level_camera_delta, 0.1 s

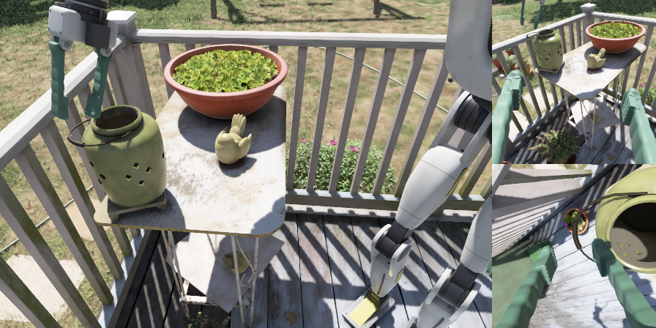R -308 303 518, -26 89 -37, 48 45 75, 46. L 246 231 178, -61 24 76, 79 24 56, 124. Camera 1386, -1 64 77, 100 2 0

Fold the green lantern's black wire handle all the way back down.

R511457515494500503529 L500499500500500500500
